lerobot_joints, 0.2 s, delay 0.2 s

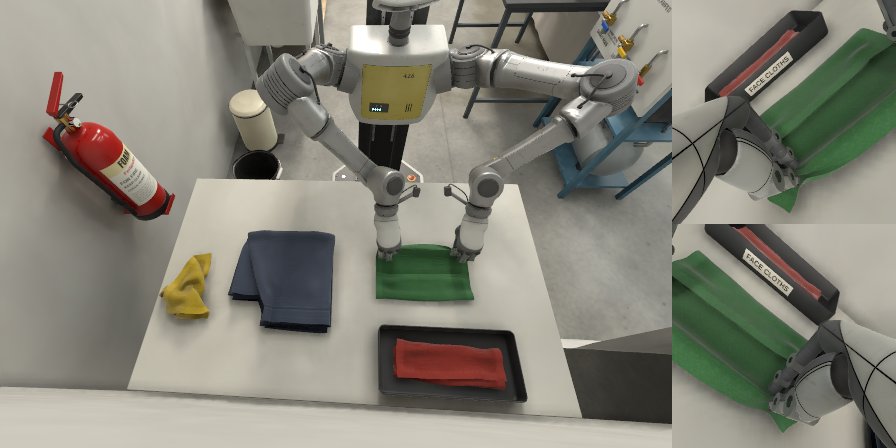R joints 118 37 -126 115 54 -44 118, 642 -8 35, -2 1 -100, 100 9 -1, 0, tips 16 39 135, 25 55 136, 7 55 136, -11 52 131. L joints 104 66 -118 124 47 -46 95, 639 190 35, -2 -1 -100, -99 12 1, 0, tips 17 -40 135, 24 -56 136, 6 -55 136, -12 -52 131. Torso joints 555. Base. Camera 1043 -111 919, -48 -6 -87, -6 100 -4
{"right_j1.pos": 118.0, "right_j2.pos": 36.8, "right_j3.pos": -125.9, "right_j4.pos": 115.4, "right_j5.pos": 54.2, "right_j6.pos": -44.4, "right_j7.pos": 117.9, "right_grip.pos": 0, "right_thumb_x.pos": 16.5, "right_thumb_y.pos": 38.6, "right_thumb_z.pos": 135.2, "right_index_x.pos": 24.7, "right_index_y.pos": 54.8, "right_index_z.pos": 135.9, "right_middle_x.pos": 6.7, "right_middle_y.pos": 54.6, "right_middle_z.pos": 135.7, "right_ring_x.pos": -11.1, "right_ring_y.pos": 51.7, "right_ring_z.pos": 131.4, "left_j1.pos": 104.0, "left_j2.pos": 65.8, "left_j3.pos": -118.2, "left_j4.pos": 123.8, "left_j5.pos": 46.9, "left_j6.pos": -46.3, "left_j7.pos": 95.0, "left_grip.pos": 0, "left_thumb_x.pos": 16.7, "left_thumb_y.pos": -39.7, "left_thumb_z.pos": 135.1, "left_index_x.pos": 24.3, "left_index_y.pos": -55.5, "left_index_z.pos": 136.1, "left_middle_x.pos": 6.1, "left_middle_y.pos": -55.0, "left_middle_z.pos": 135.6, "left_ring_x.pos": -11.7, "left_ring_y.pos": -51.8, "left_ring_z.pos": 130.9, "t1.pos": 554.8, "forward.pos": 0.0, "left.pos": 0.0, "turn_left.pos": 0.0}

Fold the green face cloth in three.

{"right_j1.pos": 120.7, "right_j2.pos": 36.4, "right_j3.pos": -123.5, "right_j4.pos": 109.2, "right_j5.pos": 74.9, "right_j6.pos": -41.1, "right_j7.pos": 100.2, "right_grip.pos": 0, "right_thumb_x.pos": 19.3, "right_thumb_y.pos": 65.6, "right_thumb_z.pos": 124.8, "right_index_x.pos": 21.1, "right_index_y.pos": 38.7, "right_index_z.pos": 129.2, "right_middle_x.pos": 5.7, "right_middle_y.pos": 47.0, "right_middle_z.pos": 131.9, "right_ring_x.pos": -11.1, "right_ring_y.pos": 52.4, "right_ring_z.pos": 131.4, "left_j1.pos": 111.5, "left_j2.pos": 62.4, "left_j3.pos": -120.4, "left_j4.pos": 117.2, "left_j5.pos": 67.9, "left_j6.pos": -42.6, "left_j7.pos": 81.6, "left_grip.pos": 0, "left_thumb_x.pos": 19.3, "left_thumb_y.pos": -66.3, "left_thumb_z.pos": 124.5, "left_index_x.pos": 21.0, "left_index_y.pos": -39.3, "left_index_z.pos": 129.0, "left_middle_x.pos": 5.7, "left_middle_y.pos": -47.7, "left_middle_z.pos": 131.9, "left_ring_x.pos": -11.7, "left_ring_y.pos": -52.2, "left_ring_z.pos": 130.9, "t1.pos": 556.2, "forward.pos": -0.3, "left.pos": 0.0, "turn_left.pos": 0.0}
